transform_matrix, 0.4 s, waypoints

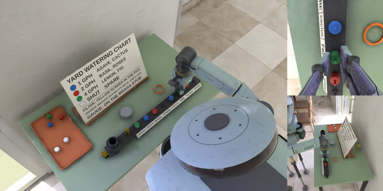R 485 -297 78, 0 0 -100, 100 0 0, 20. Base. Camera 71 308 1160, 40 -35 -85, -66 -75 0
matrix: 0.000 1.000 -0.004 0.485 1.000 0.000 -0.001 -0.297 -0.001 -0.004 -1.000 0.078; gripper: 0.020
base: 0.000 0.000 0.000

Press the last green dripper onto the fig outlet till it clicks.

matrix: 0.000 1.000 -0.002 0.485 1.000 0.000 0.000 -0.297 0.000 -0.002 -1.000 0.061; gripper: 0.000
